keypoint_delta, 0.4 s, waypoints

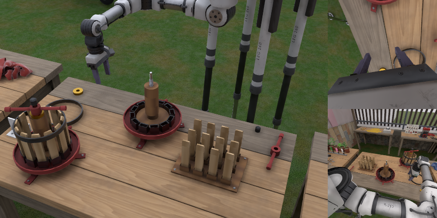R -268 850 1306, 11 99 -5, -39 0 -92, 70. Base. Camera 1016, 0 62 78, 100 1 0

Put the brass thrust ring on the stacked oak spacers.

R398566577480501507480501507 B500500500
